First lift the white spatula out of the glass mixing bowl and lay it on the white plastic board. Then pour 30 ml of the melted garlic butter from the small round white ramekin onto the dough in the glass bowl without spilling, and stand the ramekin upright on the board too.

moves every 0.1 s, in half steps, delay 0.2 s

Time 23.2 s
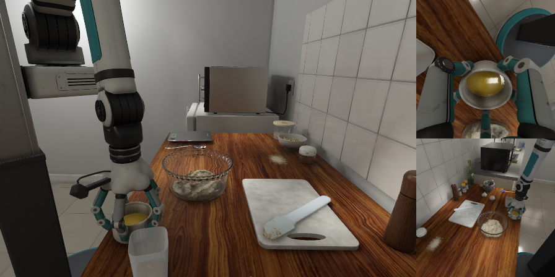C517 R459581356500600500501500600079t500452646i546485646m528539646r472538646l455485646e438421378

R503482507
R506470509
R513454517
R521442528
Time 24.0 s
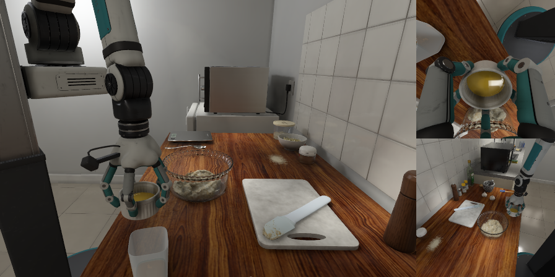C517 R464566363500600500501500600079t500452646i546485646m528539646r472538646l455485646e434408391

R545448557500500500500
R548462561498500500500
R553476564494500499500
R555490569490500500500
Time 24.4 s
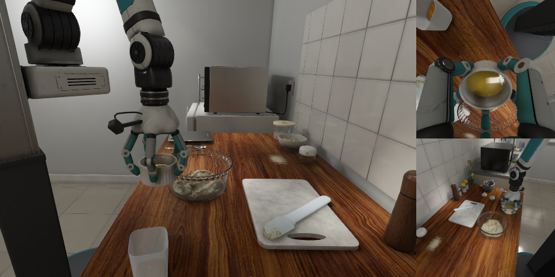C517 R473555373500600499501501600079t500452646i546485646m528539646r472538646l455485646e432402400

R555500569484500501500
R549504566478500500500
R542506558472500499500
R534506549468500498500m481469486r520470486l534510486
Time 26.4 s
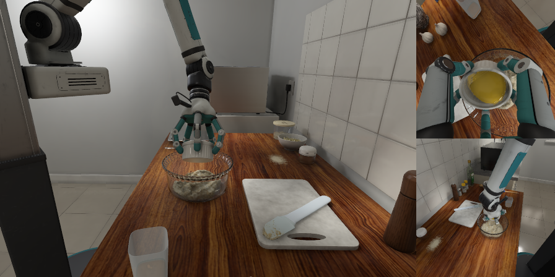C517 R494555399500585447501553585079t500452646i546485646m528539646r472538646l455485646e450410431

hold
hold
hold
hold
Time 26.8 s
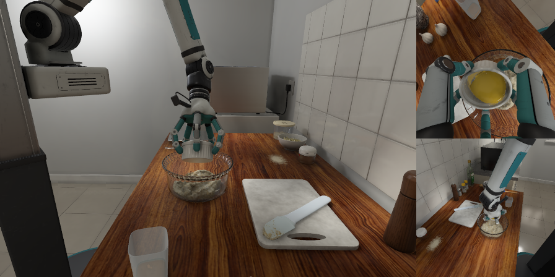C517 R493555398500585447501553585079t500452646i546485646m528539646r472538646l455485646e450410430

hold
hold
hold
R498500502498500500500
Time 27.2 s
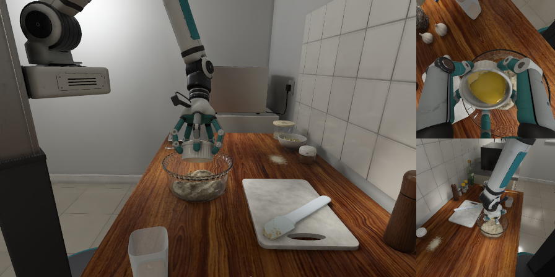C517 R493555398500585447501553585079t500452646i546485646m528539646r472538646l455485646e450410430

R498502502496500499500
R498504502492500501500
R498506502488500500500
R498510502484500499500
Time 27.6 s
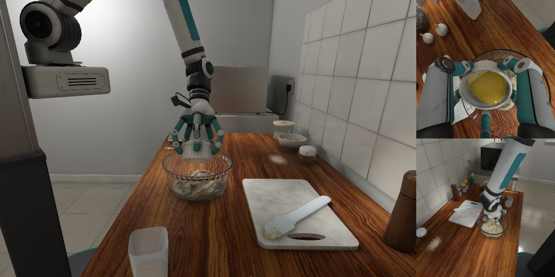C517 R493556398500583445501555583079t500452646i546485646m528539646r472538646l455485646e451412432

R497512504484500501500
R497512504482500501500
R498512502482500499500
R498512502482500499500
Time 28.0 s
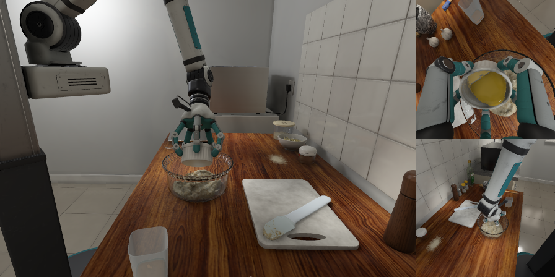C517 R493558399499578437500563578079t500452646i546485646m528539646r472538646l455485646e454415435

R498510502482500501500
R498506502482500501500
R498504502484500499500
R498502502484500499500i464512485m482467485r519469486
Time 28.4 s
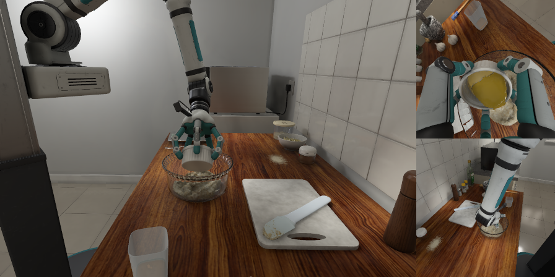C517 R493561399499568427501573568079t500452646i546485646m528539646r472538646l455485646e459422440

R498502502482500499500
R498500502482500501500
R500500502484500501500
R498500502484500499500
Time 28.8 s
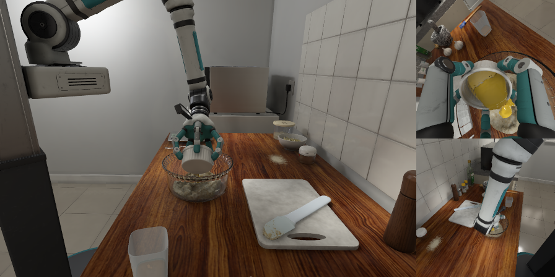C517 R493562399499557418501582557079t500452646i546485646m528539646r472538646l455485646e463430445

R498500502486500499500
R498498502490500500500
hold
R498498500498500500500
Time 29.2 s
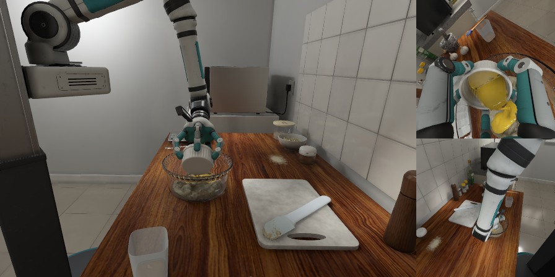C517 R493562399499548412501588548079t500452646i546485646m528539646r472538646l455485646e465434447

hold
hold
hold
hold
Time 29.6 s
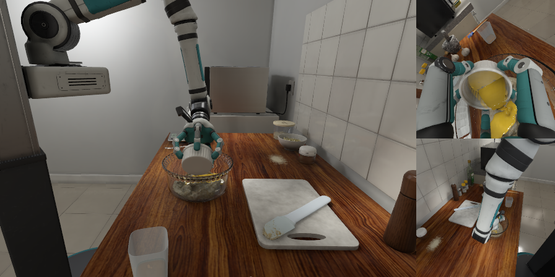C517 R493562399499546411501589546079t500452646i546485646m528539646r472538646l455485646e465435448

hold
hold
hold
hold
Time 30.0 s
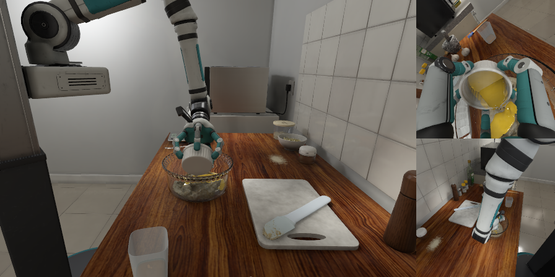C517 R493562399499546411501589546079t500452646i546485646m528539646r472538646l455485646e465435448

hold
R498498498502500500500
R498498498506500499500
R498496498513500498500
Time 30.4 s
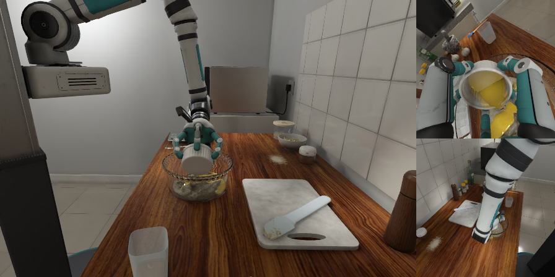C517 R493562399499546411501589546079t500452646i546485646m528539646r472538646l455485646e465435448

R498494498518500499500
R496492497526500501500
R498492498531500499500
R499494496535500500500
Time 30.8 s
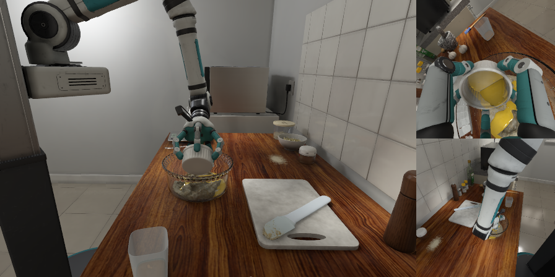C517 R493562399499553415501585553079t500452646i546485646m528539646r472538646l455485646e464431445

R497494495535500500500
R499490496535500500500
R497488495536500500500t500526492i463512484m483467485l536509486
R497486493537500498500
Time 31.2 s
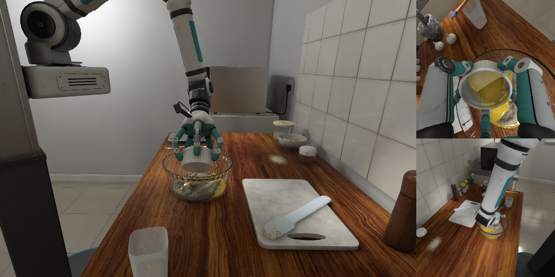C517 R493561399499572431501569572079t500452646i546485646m528539646r472538646l455485646e458421438

R497482493537500498500
R497478493536500500500
R499476494536500500500
R499478494536502500500i463512484m483467486r518470487l535510486
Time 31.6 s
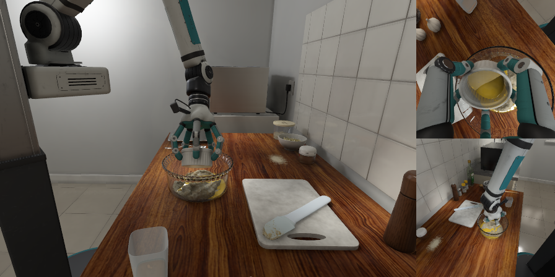C517 R493559398500588453501547588079t500452646i546485646m528538646r472538646l455485646e451411428

R499478494535500500500
R505478495533500500500
R513480494531500499500
R527484495527500499500
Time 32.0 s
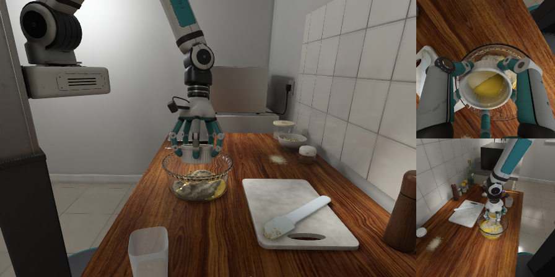C517 R493555398499598478501522598079t500452646i546484646m528538646r472538646l455485646e444406420

R543486498520500500500
R561490499512500500500
R576496497506500499500
R584498499
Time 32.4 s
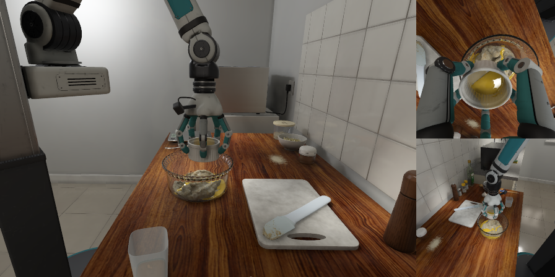C517 R499552397500600497501503600079t500452646i546484646m528538646r472538646l455485646e443406414

R584502499
R580508498
R572514497
R557518498
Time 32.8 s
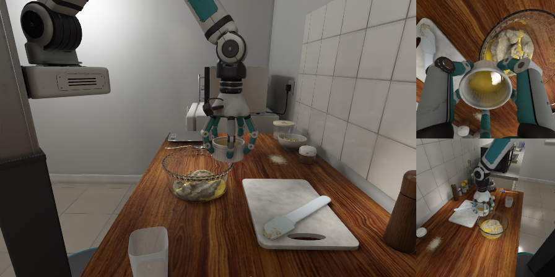C517 R517552397500600500501500600079t500452646i546484646m528538646r472538646l455485646e451413413

R541518499
R526514501
R514510501
R504504499
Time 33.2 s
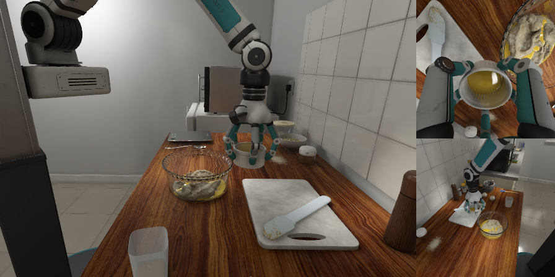C517 R530556396500600500501500600079t500452646i546484646m528538646r472538646l455485646e459423413

hold
hold
hold
hold
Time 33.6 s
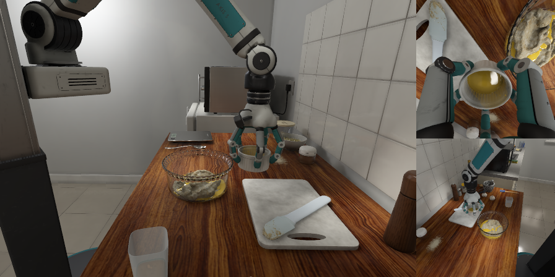C517 R533558396500600500501500600079t500452646i546484646m528538646r472538646l455485646e460425413

hold
hold
hold
hold
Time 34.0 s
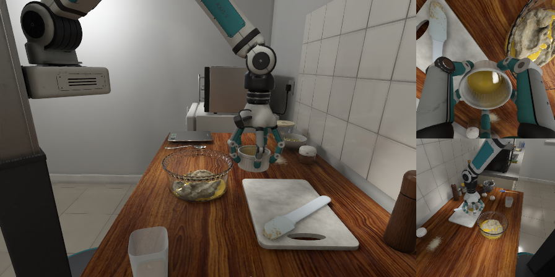C517 R533558396500600500501500600079t500452646i546484646m528538646r472538646l455485646e460425413

hold
R504506501
R514516501
R531530499500498500500
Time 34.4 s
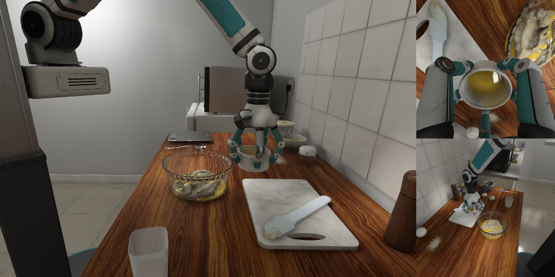C517 R533558396500600500501500600079t500452646i546484646m528538646r472538646l455485646e460425413

R543542498
R547552498
R547552498
R535544500
